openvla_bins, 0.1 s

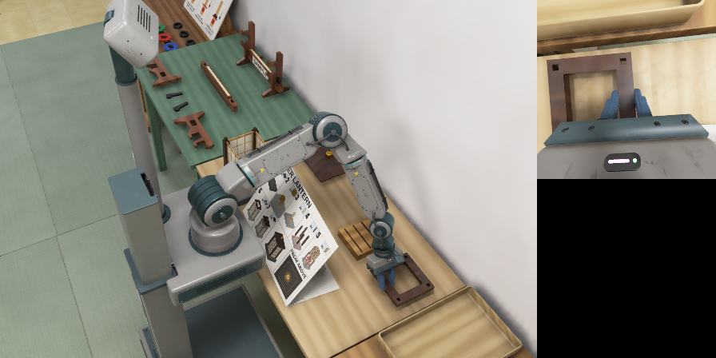R 385 341 1664, 16 89 42, -89 31 -32, 27. Base. Camera 1498, 2 -67 -74

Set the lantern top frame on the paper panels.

128 123 127 128 127 126 40 128 128 128
